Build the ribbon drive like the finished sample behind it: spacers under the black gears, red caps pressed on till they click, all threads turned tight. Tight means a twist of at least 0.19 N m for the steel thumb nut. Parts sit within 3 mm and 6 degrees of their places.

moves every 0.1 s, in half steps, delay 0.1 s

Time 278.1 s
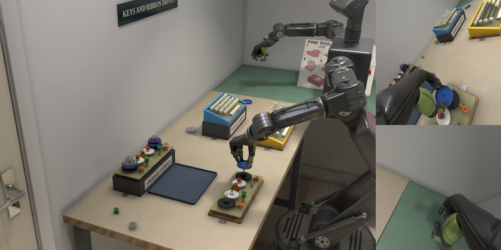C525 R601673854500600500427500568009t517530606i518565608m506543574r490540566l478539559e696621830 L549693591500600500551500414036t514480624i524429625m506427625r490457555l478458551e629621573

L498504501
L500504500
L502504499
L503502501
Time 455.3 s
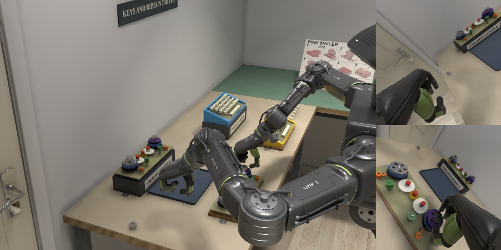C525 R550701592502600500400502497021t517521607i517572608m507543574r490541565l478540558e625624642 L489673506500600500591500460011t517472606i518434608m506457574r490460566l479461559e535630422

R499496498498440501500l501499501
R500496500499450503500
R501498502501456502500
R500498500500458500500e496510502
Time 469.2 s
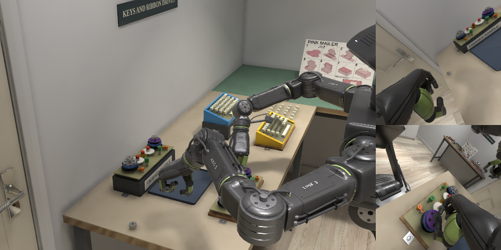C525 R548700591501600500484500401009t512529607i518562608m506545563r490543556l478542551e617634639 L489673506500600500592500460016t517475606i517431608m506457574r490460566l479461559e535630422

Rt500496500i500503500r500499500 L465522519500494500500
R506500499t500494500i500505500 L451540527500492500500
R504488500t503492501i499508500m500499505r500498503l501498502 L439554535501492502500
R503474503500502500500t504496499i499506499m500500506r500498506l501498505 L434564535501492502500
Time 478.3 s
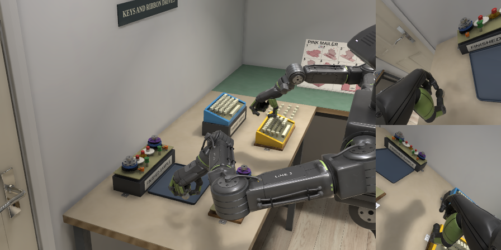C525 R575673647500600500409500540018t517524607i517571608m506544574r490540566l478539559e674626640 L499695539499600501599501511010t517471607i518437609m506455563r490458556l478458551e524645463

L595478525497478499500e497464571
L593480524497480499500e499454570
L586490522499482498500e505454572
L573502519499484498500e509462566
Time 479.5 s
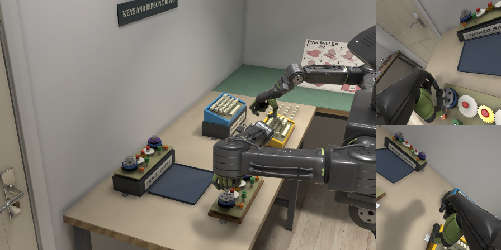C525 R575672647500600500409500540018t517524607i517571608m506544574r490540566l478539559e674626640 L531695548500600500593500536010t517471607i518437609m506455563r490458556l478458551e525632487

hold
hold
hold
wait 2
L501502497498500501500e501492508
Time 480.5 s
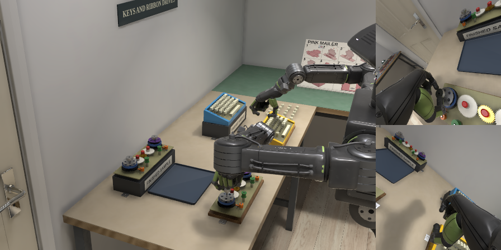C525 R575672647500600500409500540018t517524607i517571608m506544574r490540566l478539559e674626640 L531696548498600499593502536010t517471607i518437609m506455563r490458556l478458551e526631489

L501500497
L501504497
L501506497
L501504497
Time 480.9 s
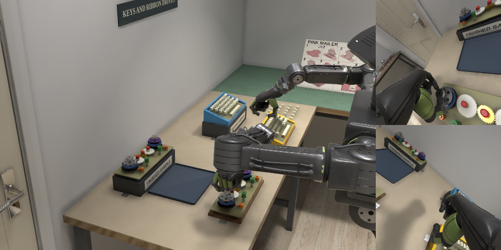C525 R575672647500600500409500540018t517524607i517571608m506544574r490540566l478539559e674627640 L531697548498600499593502536010t517471607i518437609m506455563r490458556l478458551e526630489

L501504497
hold
hold
hold
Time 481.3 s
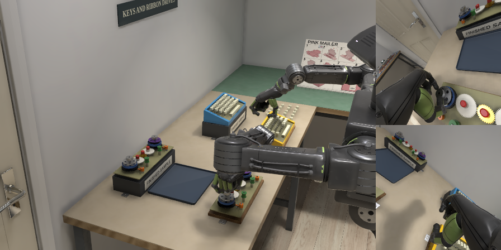C525 R575672647500600500409500540018t517524607i517571608m506544574r490540566l478539559e673627640 L531699548498600499593502536010t517471607i518437609m506455563r490458556l478458551e526631489

L501502497
L501504497
L501504497
Lt499496498r500499500
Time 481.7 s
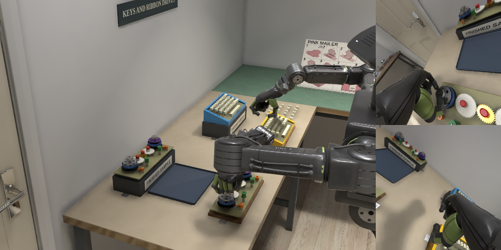C525 R575672647500600500409500540018t517524607i517571608m506544574r490540566l478539559e674627640 L531699548498600499593502536010t517471607i518437609m506455563r490458556l478458551e526631489

hold
hold
L499502498500526500500t499493496i502510495
L499502498499554498500t500490495i503513494
L497502497497580499500i503513493e486470447
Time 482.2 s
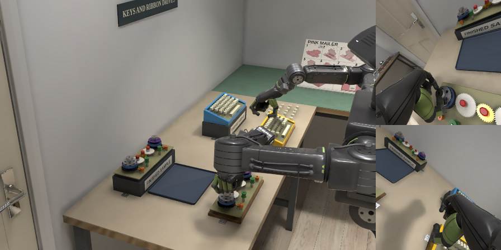C525 R575673647500600500409500540018t517524607i517571608m506544574r490540566l478539559e673627640 L531699548498600499596502529010t516471607i518437609m506455563r490457556l478458551e526631488

L497504499497596499500
L496504502499604498500e487464419
L496504502498606496500
L498504501497608499500e497468416
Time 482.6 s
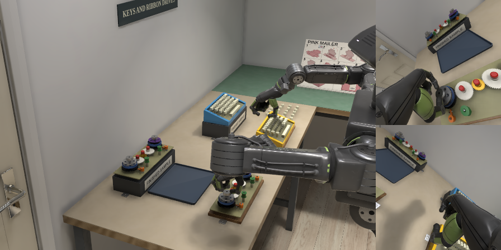C525 R575672646500600500409500540018t517524607i517571608m506544574r490540566l478539559e673626640 L531699548498600499593501464010t516471607i519437608m506455563r490457556l478458551e523624474

L499502503499604498500
L501504502499596498500e506458458
L503504503499590498500
L503502503499572498500
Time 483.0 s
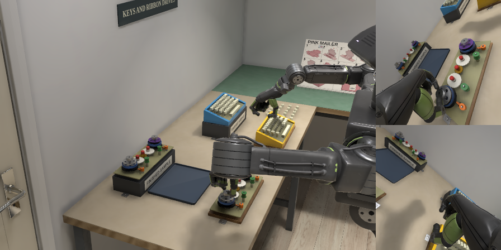C525 R575672646500600500409500540018t517524607i517571608m506544574r490540566l478539559e673627640 L530699548498600499542499409010t516471607i519437608m506455563r490457556l478458551e523616460

L502500504502548499500t502489494i501512494e511444532
L503502501502530499500
L503502501500524500500e512460538
L501500502500522500500
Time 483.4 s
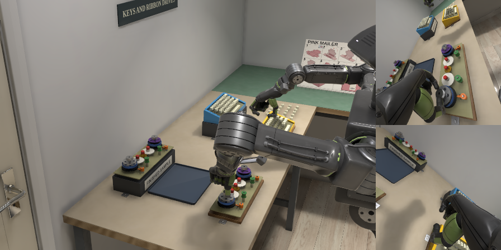C525 R575672646500600501409500540018t517524607i517571608m506544574r490540566l478539559e673626640 L530699548499600499504499400010t516472607i519438608m506455563r490457556l478458551e526603465

L502500504500522500500
L503500503500524500500
L503500501500524500500
L503500501500524500500
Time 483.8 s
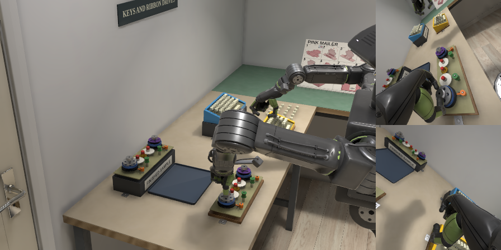C525 R575673646500600500409500540018t517524607i517571608m506544574r490540566l478539559e673626640 L530699549498600498488498401010t517472607i519438608m506455563r490457556l478458551e525605464

L505500502500532500500e488574472
L505500502499554498500e489604474
Re502502499 L505500502501572497500e493612499
L504500500501586497500
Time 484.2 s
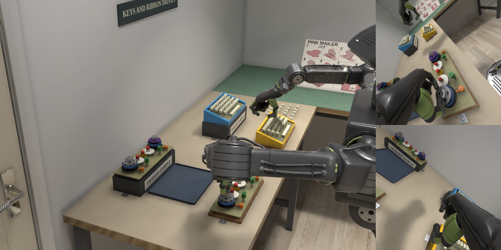C525 R575672646500600500409500540018t517524607i517571608m506544574r490540566l478539559e674626640 L530700549497600498462497408010t517472608i519438608m506455563r490457556l478458551e523621459

L506500499499598498500
L507498501499604498500t502488493i501511495
L506498499499606498500e509516598
L506498499499606498500
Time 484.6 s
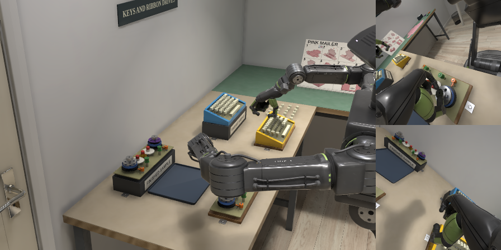C525 R575672647500600500409500540018t517524607i517571608m506544574r490540566l478539559e674626640 L531700549497600499412497453010t518472608i519438608m506455563r490457556l478458551e523634469

L506498498497608499500e522498608
L506498498497608499500e527486604
L506498498497606499500
L503498497497606499500e531488572
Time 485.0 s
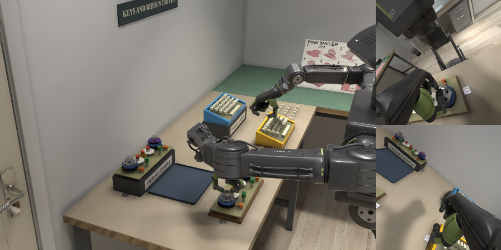C525 R575673647500600500409500540018t517524607i517571608m506544574r490540566l478539559e674626640 L531700549498600499404498529010t519472608i518437608m506455563r490457556l478458551e526633490

L503500497497604499500
L503500497497590499500t498489494e521484545
L501498497499566498500
L501500497500538500500
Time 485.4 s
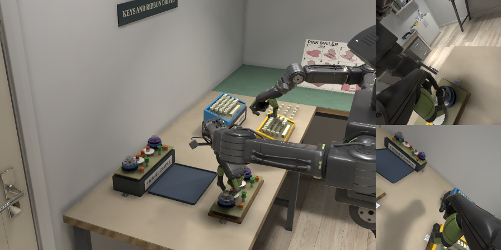C525 R575672647500600500409500540018t517524607i517571608m506544574r490540566l478539559e674626640 L532700549498600499449500586010t519471607i518437608m506455563r490457556l478458551e531630502

L502500499500516500500
hold
hold
Lt500492496i502509496
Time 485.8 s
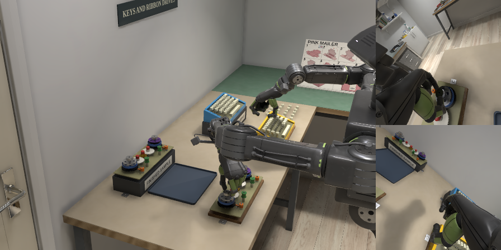C525 R575672646500600500409500540018t517524607i517571608m506544574r490540566l478539559e673626640 L532700548498600499464501593010t518471607i518437609m506455563r490457556l478458551e532629503

Lt500498499i501503499
Lt500501500i500499500
Lt499504500i499497500
Lt499506500i498493500m500500501
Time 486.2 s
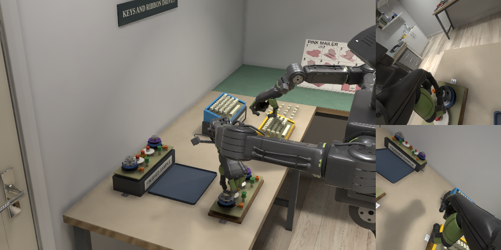C525 R575672647500600500409500540018t517524607i517571608m506544574r490540566l478539559e674626640 L532700548498600499464501593010t518471607i518436608m506455563r490457556l478458551e532629503

Lt499508500i498488499m500501505r500500503l500500503
Li499492499m500502507r500502506l501502505
Lt499503499m500501507r500501504l501503505
Lm500500506r500502506l501502504
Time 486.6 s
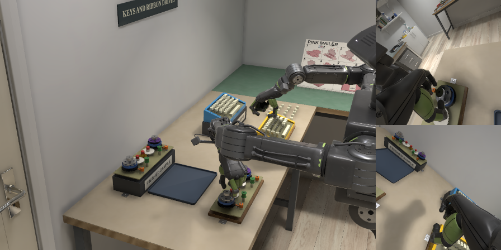C525 R575673647500600500409500540018t517524607i517571608m506544574r490540566l478539559e674626640 L532700549498600499464500593023t517480607i516426608m506457569r490458560l478459555e532630504

L500496496504500498500i500501500r500502503l500500503
L500496496506500498500r500502503l500500502
Lm500500501r500500502l500500502
L501498497502500499500
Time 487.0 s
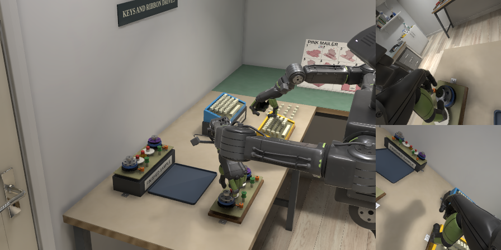C525 R575672647500600500409500540018t517524607i517571608m506544574r490540566l478539559e674626640 L532700549499600501464499593023t516480606i516426608m506457573r490460564l479460558e531629502

hold
hold
L502498499500472500500
L500498500501442497500
L499500498501416497500e487516471
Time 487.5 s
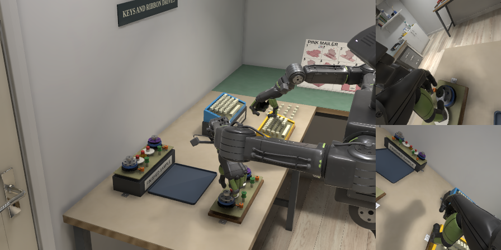C525 R575672647500600500409500540018t517524607i517571608m506544574r490540566l478539559e674626640 L532700549499600501457498590023t516480606i516427608m506457574r490460566l479461559e531630501

L499498498499400498500
L499498498499394498500e477512440
L499498498501390497500
L499496498502390499500e473504411
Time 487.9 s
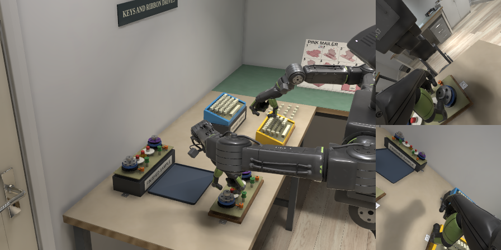C525 R575673647500600500409500540018t517524607i517571608m506544574r490540566l478539559e674627640 L531700549500600501409499541023t516480606i516427608m506457574r490460566l479461559e527633492

L499496498502392499500
L499498498501390497500e484494402
L499500498501392497500
L498498496500394500500e496472415
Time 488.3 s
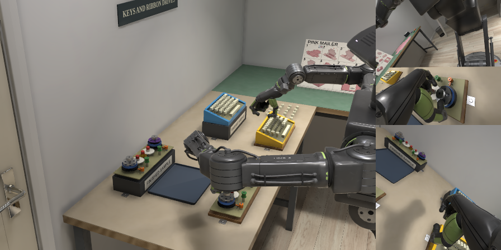C525 R575672646500600500409500540018t517524607i517571608m506544574r490540566l478539559e674626640 L531700549500600501408500460023t516480606i516427608m506457574r490460566l479461559e523633471

L500500496500396500500e499452431
L501498497502420499500e502444460
L501496497502444499500
L499500498502456499500
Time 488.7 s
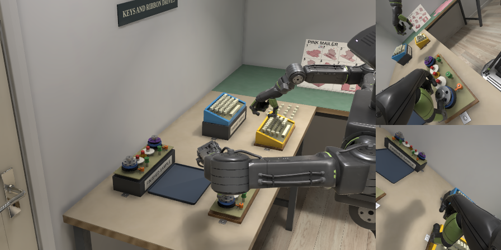C525 R575672646500600500409500540018t517524607i517571608m506544574r490540566l478539559e674626640 L530700549500600501457501410023t516480606i516427608m506457574r490460566l479461559e523624457

L499498498502458499500
L500498496500458500500
L500498496500460500500e506452519
L503498497499460498500e501492497
